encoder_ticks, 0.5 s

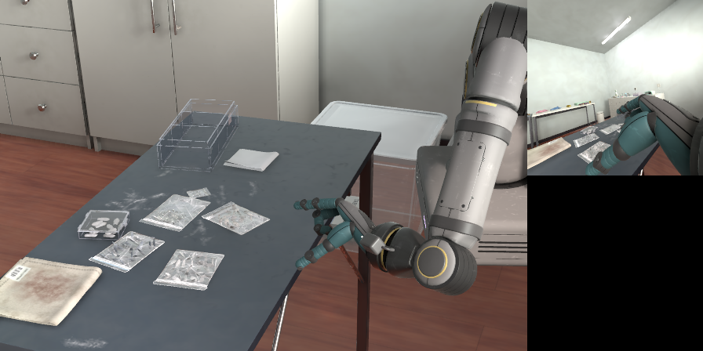R joints -83 51 -12 94 118 -94 19, 366 302 161, 91 -12 -40, 7 -91 41, 61, tips 13 -11 103, 13 89 104, 5 37 63. Torso joints 513. Base. Camera 312 1308 754, 9 -89 -45, -100 -9 -3
1102,2630,1908,3117,3395,980,2268,61,13,-11,103,13,89,104,5,37,63,513,0,0,2048

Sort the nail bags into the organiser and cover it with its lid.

1248,2590,1882,3150,3413,1145,2312,60,13,-10,103,14,89,104,5,36,63,513,0,0,2048
